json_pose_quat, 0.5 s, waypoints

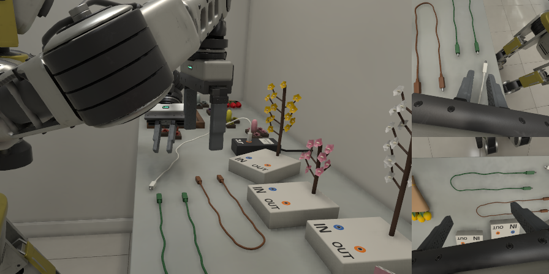R 362 -251 223, 0 0 -100, 0 100 0, 110. L 379 63 91, -29 -60 -75, -86 51 -8, 25. Base. Camera 152 -779 385, 36 89 -29, 93 -37 4
{"right": {"position": [0.362, -0.251, 0.223], "rotation": [0.000, 0.000, -1.000, -0.001], "gripper": 0.110}, "left": {"position": [0.379, 0.063, 0.091], "rotation": [0.290, 0.450, -0.819, 0.206], "gripper": 0.025}, "base": [0.000, 0.000, 0.000]}

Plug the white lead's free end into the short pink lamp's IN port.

{"right": {"position": [0.361, -0.250, 0.223]}, "left": {"position": [0.357, 0.051, 0.074], "rotation": [0.330, 0.464, -0.799, 0.194]}}
